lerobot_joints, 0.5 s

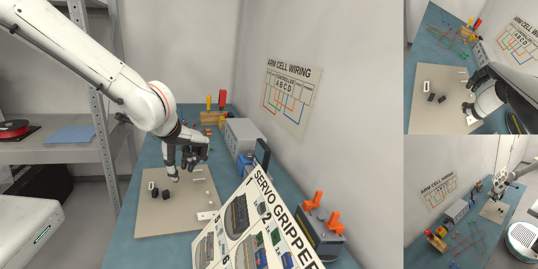R joints -26 10 122 49 33 -96, 485 327 139, 1 2 -100, 39 92 2, 43, tips 21 34 177, 34 98 178, 9 99 178, -14 57 93, -30 56 84. Torso joints 573. Base. Camera 582 -182 518, -7 90 -44, 100 9 4
{"j1.pos": -26.1, "j2.pos": 10.3, "j3.pos": 122.1, "j4.pos": 48.7, "j5.pos": 33.1, "j6.pos": -96.3, "grip.pos": 32, "thumb_x.pos": 21.4, "thumb_y.pos": 34.1, "thumb_z.pos": 176.5, "index_x.pos": 34.2, "index_y.pos": 98.1, "index_z.pos": 177.9, "middle_x.pos": 8.7, "middle_y.pos": 98.8, "middle_z.pos": 178.2, "ring_x.pos": -13.9, "ring_y.pos": 56.9, "ring_z.pos": 93.4, "little_x.pos": -30.0, "little_y.pos": 55.7, "little_z.pos": 84.5, "t1.pos": 573.5, "forward.pos": 0.0, "left.pos": 0.0, "turn_left.pos": 0.0}

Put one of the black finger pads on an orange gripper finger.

{"j1.pos": -31.0, "j2.pos": 10.1, "j3.pos": 131.3, "j4.pos": 61.0, "j5.pos": 34.8, "j6.pos": -117.9, "grip.pos": 32, "thumb_x.pos": 21.3, "thumb_y.pos": 34.2, "thumb_z.pos": 176.5, "index_x.pos": 34.1, "index_y.pos": 97.3, "index_z.pos": 177.9, "middle_x.pos": 8.6, "middle_y.pos": 98.3, "middle_z.pos": 178.1, "ring_x.pos": -13.9, "ring_y.pos": 56.8, "ring_z.pos": 93.4, "little_x.pos": -30.4, "little_y.pos": 55.5, "little_z.pos": 84.6, "t1.pos": 573.5, "forward.pos": 0.0, "left.pos": -0.2, "turn_left.pos": 0.0}
